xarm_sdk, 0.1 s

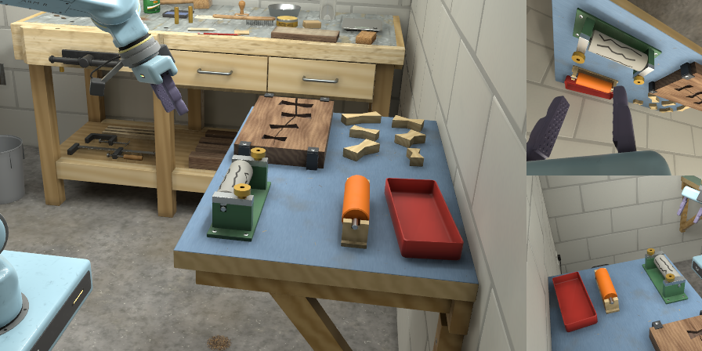R 372 169 211, 44 7 -89, -58 78 -23, 53. Camera 683 -867 571, -12 90 -42, 99 15 3
arm.set_servo_cartesian([372.0, 169.1, 210.9, -165.8, 22.8, -138.0])
arm.set_gripper_position(625)

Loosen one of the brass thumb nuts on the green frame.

arm.set_servo_cartesian([372.3, 184.1, 209.6, -176.9, 29.5, -160.0])
arm.set_gripper_position(577)
